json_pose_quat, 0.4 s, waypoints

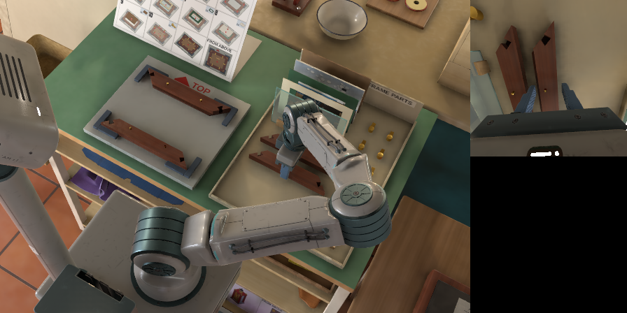R 478 -100 35, 0 0 -100, -100 1 0, 50. Base. Camera -280 -302 1319, 47 23 -85, 49 -87 4
{"arm": {"position": [0.478, -0.100, 0.035], "rotation": [0.000, -0.702, 0.712, 0.000], "gripper": 0.050}, "base": [0.000, 0.000, 0.000]}

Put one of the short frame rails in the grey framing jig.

{"arm": {"position": [0.478, -0.101, 0.025], "rotation": [0.001, -0.702, 0.712, -0.001]}}
